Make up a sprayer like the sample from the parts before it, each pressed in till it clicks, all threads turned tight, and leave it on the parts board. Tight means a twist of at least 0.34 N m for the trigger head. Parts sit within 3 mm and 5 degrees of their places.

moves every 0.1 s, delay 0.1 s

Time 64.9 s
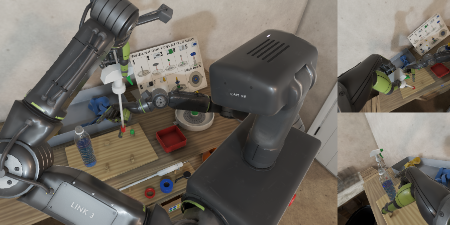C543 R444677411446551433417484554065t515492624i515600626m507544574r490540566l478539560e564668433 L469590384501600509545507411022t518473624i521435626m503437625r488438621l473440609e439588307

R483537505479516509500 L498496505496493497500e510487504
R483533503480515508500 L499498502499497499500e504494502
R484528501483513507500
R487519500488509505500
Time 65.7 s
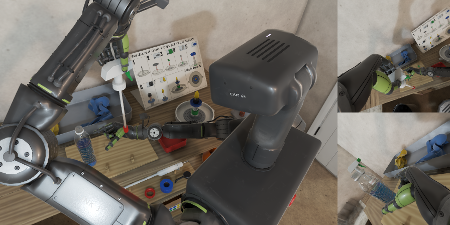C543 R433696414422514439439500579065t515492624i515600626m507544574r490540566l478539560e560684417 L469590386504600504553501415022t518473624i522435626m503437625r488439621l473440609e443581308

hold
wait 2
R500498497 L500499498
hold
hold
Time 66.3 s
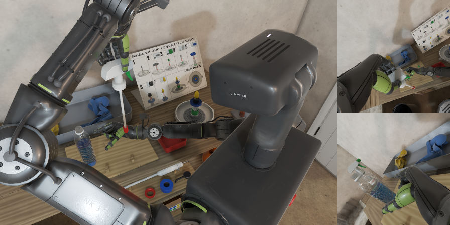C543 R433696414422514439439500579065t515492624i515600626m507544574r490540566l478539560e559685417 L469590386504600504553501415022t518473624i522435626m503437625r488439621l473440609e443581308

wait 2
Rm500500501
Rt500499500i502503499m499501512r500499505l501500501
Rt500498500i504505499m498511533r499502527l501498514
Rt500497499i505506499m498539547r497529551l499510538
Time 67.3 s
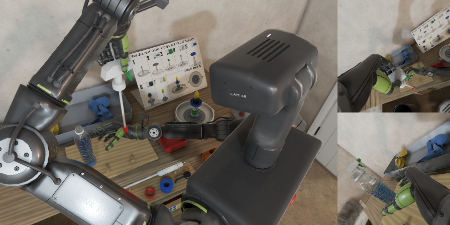C543 R433696414422514439439500579096t515488623i520602625m504597626r487587623l474575610e559685416 L468590386504600504553501415022t518473624i522435626m503437625r488439621l473440609e443581308

Rr500510498l500510495
Rm500503500
Rl500505497
hold
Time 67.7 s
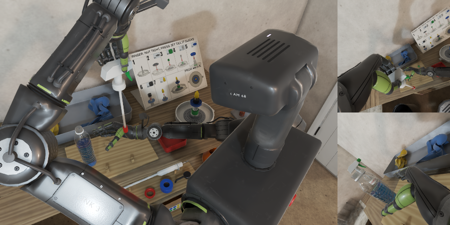C543 R433696414422514439439500579096t515488623i521602625m504606626r488606622l472601604e559685416 L468590386504600504553501415022t518473624i522435626m503437625r488439621l473440609e443581308

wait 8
R496498495t500504501i500501499r500496500l499500500
R489498490t500511502i500499500m500498500r500493500l499498501
R480498483t500508501m500495500r500496500l499496502
R473497480t500506500i501495499m500489500r500495500l500496502
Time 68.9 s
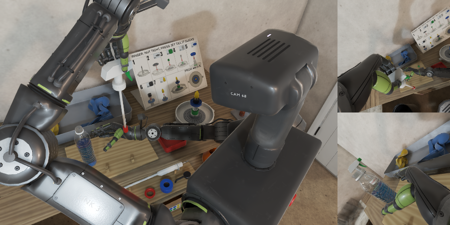C543 R430695412422514439439500579095t515492624i520599626m504606625r488603622l473600605e557686414 L469590386504600504553501415022t518473624i522435626m503437625r488439621l473440609e443581308

R471497478t500504501i501500500m500499501r500498500l500501499
R473497479t500518501i500495500m500496500r500496500l500502499
R478498482t500501500i500500499m500496500r500496500l500501500
R483498486i500500499m500496500
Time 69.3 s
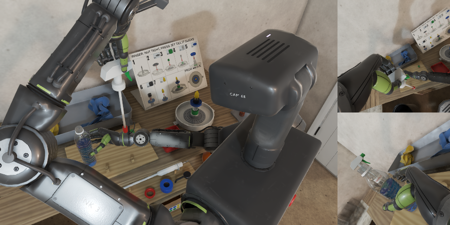C543 R418695404422514439439500579081t515502625i521596627m504600626r488599621l473595607e545687404 L468590386504600504553501415022t518473624i522435626m503437625r488439621l473440609e443581308

R489499491i500501499m500497500
R494499494t500508500i500498500m500498500 Lm501509496
R498499496t500499500i500499500m500499500
hold
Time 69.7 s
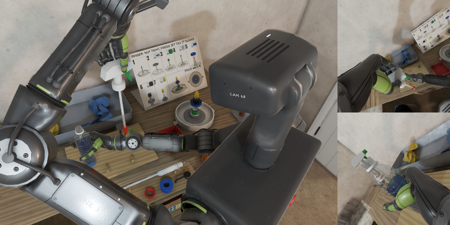C543 R413695399422514439439500579077t515502625i521594626m504595626r488595621l473596607e540686401 L468590386504600504553501415022t518473624i522435626m504437625r488439621l473440609e443581308

hold
Rt500502500i500497500m500496500r500495500l500498501
Rt500503500
Rm500496500r500495500l500498501
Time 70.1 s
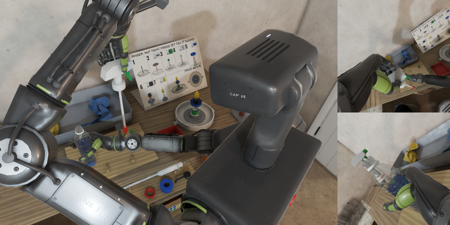C543 R412695399422514440439500579078t515501625i521593626m504594626r488594621l473596607e539686400 L468590386504600504553501415022t518473624i522435626m504437625r488439621l473440609e443581308

Rt500502500i500497500m500495500r500495500l500496502
Rt500502500m500495500r500495500l500496502
Ri500497500m500495500r500495500l500496501
Rt500502500i500497500m500495500r500495500l500494501
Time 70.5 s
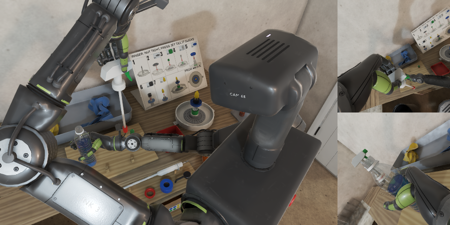C543 R412695399422514440439500579069t515504625i521589626m504587626r488587621l472591608e539686400 L468590386504600504553501415022t518473624i522435626m504437625r488439621l473440609e443581308

Rt500502500m500495500r500495500l500501500
Rt500502500i500497500m500495500r500495500
Rt500502500i500497500m500495500r500495500
Rt500503500i500497500m500494500r500495500
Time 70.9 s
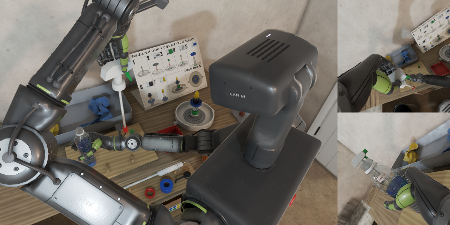C543 R412695399422514439439500579062t515506625i521586626m504582626r488581621l473588610e539686400 L468590386504600504553501415022t518473624i522435626m504437625r488439621l473440609e443581308

Ri500497500m500494500r500495500
R501498500t500503500i500496500m500494500r500495500
Rt500503500i500496500m500494500r500495500
Rt500503500i500496500m500494500r500495500
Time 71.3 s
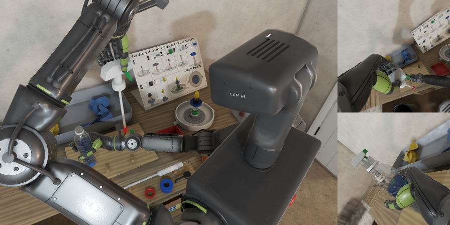C543 R412695399422514439439500579054t515509625i521582626m504574626r488575621l473590609e539686400 L468590386504600504553501415022t518473624i522435626m504437625r488439621l473440609e443581308

Rt500503500i500494500m500494500r500495500
Rt500504500m500494500r500495500
Rt500504500i500494500m500494500r500495500
Rt500505500i500493500m500494500r500495500
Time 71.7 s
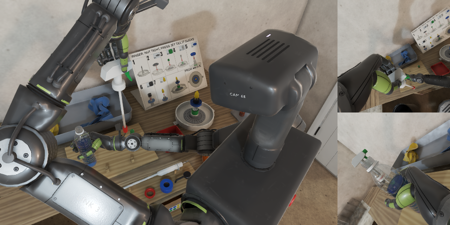C543 R412695399422514440439500579043t515513625i521576626m504567626r488569621l473590609e539685400 L468590386504600504553501415022t518473624i522435626m504437625r488439621l473440609e443581308

Rt500505500i500493500m500494500r500495500
Rt500506499i500493499m500494499r500495500
Rt500501499i500493499m500494499r500498500
Ri500499500m500494500r500501500
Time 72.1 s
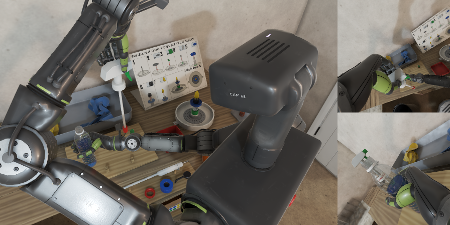C543 R412695399422514440439500579031t515518625i521568626m504559626r488564622l473590609e539685400 L468590386504600504553501415022t518473624i522435626m504437625r488439621l473440609e443581308

Rm500495500
Rm500495500
Rt500507500i500495499m500499499r500499500
Rt501521496i500489497m500496497r500497499l499500500
